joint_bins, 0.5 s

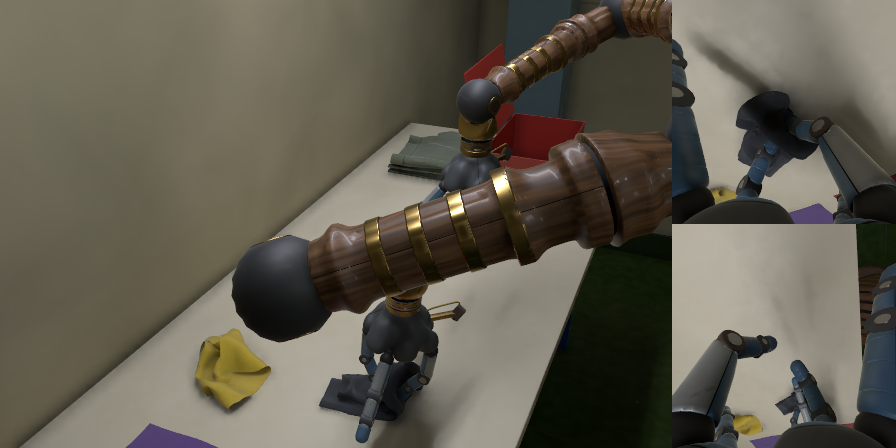R joints 68 84 -113 131 70 -77 -50, 480 -289 179, 0 1 -100, -44 90 1, 35, tips 0 -27 179, 143 0 160, 0 27 179, -143 0 161. L joints 30 73 -122 112 56 -69 96, 506 44 29, 8 1 -100, -100 -2 -8, 13, tips 0 14 181, 146 0 157, -1 -19 179, -146 0 157. Torso joints 453. Base. Camera 136 910 870, 42 -77 -47, -89 -46 -4

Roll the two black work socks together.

128 128 128 128 128 128 128 46 128 128 128 128 128 128 128 128 128 128 128 128 127 129 127 127 129 130 128 0 128 111 116 122 128 133 128 151 112 135 128 133 128 128 128 128
